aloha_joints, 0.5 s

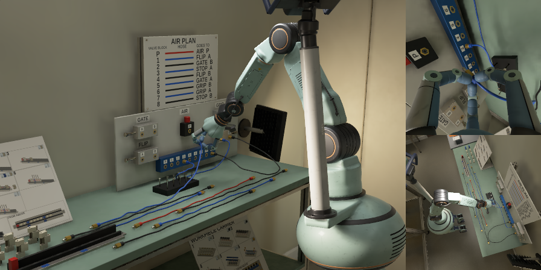R joints 7 18 116 136 8 89, 586 -49 160, 69 0 -72, -47 76 -45, 8, tips 0 -11 129, 12 4 132, -11 4 132. Torso joints 275. Base. Camera -790 1548 659, 63 -74 -21, -76 -65 1
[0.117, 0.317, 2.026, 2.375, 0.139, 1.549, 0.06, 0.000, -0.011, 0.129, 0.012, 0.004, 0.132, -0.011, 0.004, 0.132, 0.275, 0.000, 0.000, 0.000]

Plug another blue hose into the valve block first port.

[0.180, 0.667, 1.936, 2.385, 0.754, 1.156, 0.00, 0.000, -0.008, 0.127, 0.000, 0.000, 0.124, 0.000, 0.000, 0.123, 0.275, 0.000, 0.000, 0.000]
